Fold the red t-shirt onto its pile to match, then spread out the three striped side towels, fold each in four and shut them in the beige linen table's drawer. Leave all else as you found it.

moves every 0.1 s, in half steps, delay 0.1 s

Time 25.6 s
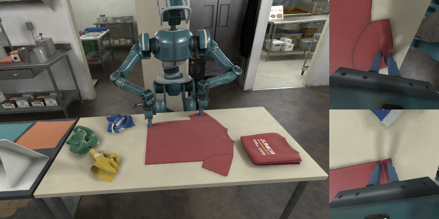C532 R469683488500600499496501600015e416621541 L555682512499600500496500600016e617626555

R500508502502500500495 L502506502500500498494
R500506502
R498506502500500500494 L500506500502500500495
R498508502500500500494 L500506500502500500495
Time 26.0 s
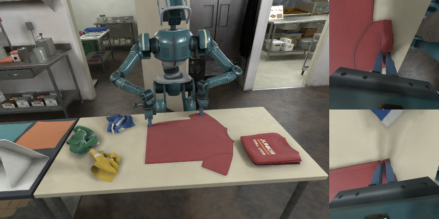C532 R469683488500600499496501600005e416621541 L555682512499600500496500600005e617626555

hold
hold
R500506502 L502508500
R500508502502500500490 L502508500500500500490
L502506500
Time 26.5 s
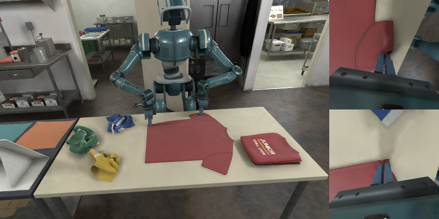C532 R469683488501600499496501600004e416621541 L555682512499600500496500600004e617626555

hold
R498506502
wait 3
R499502510 L501502508
R498498518 L502498518502500498500
R498496530 L500494530
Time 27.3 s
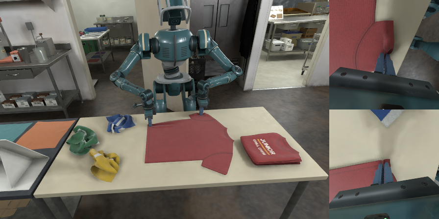C532 R469683489500600500496500600004e415621542 L555681513499600500496500600004e618626556

R499492538 L499490538500500498500
R498494544502500502500 L500492542
R498496544 L500494544
R498500544 L498498544
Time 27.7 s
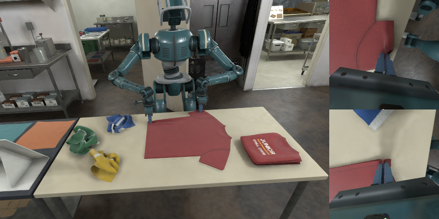C532 R469681498499600500496500600004e410621545 L555680523500600500496500600004e620626559

R498500544 L498498544
R498500544 L498498544
R498502544 L498498542
R498502542 L498500542
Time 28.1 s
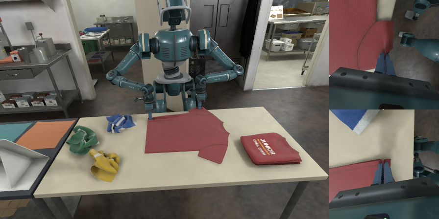C532 R468681507499600500496500600004e406621550 L555679531500600500496500600004e623627563

R498500542 L498500542
R499500534 L499500536
R499500524 L500500526
R498502512
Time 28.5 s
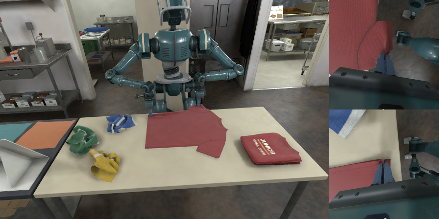C532 R468681515499600500496500600004e403621553 L555679540501600500496500600004e624627566

R499500504 L499500504
R500500500
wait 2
R500496498 L499490496
R501492496 L499476490
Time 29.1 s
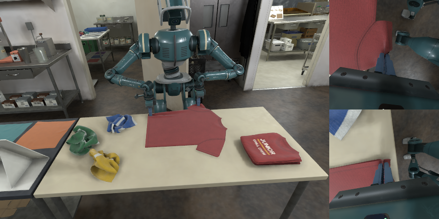C532 R468681516499600500496500600004e403621553 L555678540501600500496500600004e624627566

R501486494502500498500 L500462484502500500500
R501482494504500499500 L501454478
R501480492506502499500 L500450472504500501500
R501482490506502501500 L500452470504500501500
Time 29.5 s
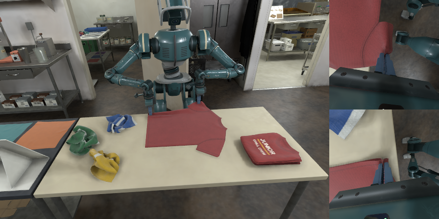C532 R468678514500600502496498600004e404620552 L555670536500600501496499600004e624624561

R500482486508500501500 L503456464506500501500
R500484486510500501500 L501460460506500501500e495470465
R500484484510500499500 L500466456506500501500e495460459
R500486482512500500500 L502472452508500499500e491458458
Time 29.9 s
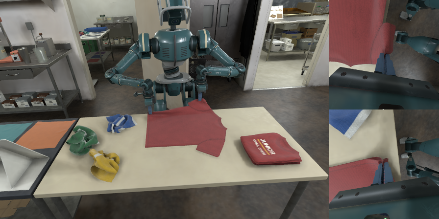C532 R468674511500600510496490599004e406619548 L555660527500600506496494600004e622618554

R500486482514500502500 L503476450510500499500e493464465
R501486480514500502500 L503480450510500501500e486470468
R500490482514500500500 L501484448510500501500e484472468
R500494482516500500500 L503488448512500500500e481468465
